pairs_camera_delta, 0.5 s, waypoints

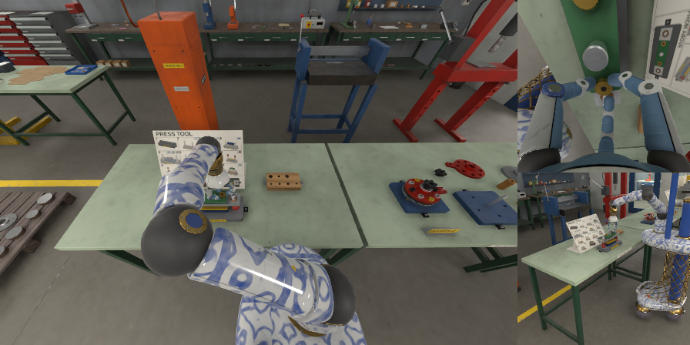R -154 88 721, 0 65 76, 63 -59 50, 29, tips 0 -22 145, 21 3 144, -15 19 145. Base. Head 0 50. Camera 1603, 0 -65 -76

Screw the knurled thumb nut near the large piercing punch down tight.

position x=+0 y=+1 z=+1 rotation rx=+0.1 ry=-22.7 rz=-26.9 grip=+6 thumb thumb_x=+0 thumb_y=-4 thumb_z=+1 index index_x=+1 index_y=+8 index_z=+2 middle middle_x=-7 middle_y=-5 middle_z=+1 | head pan=-0.1 tilt=+0.0
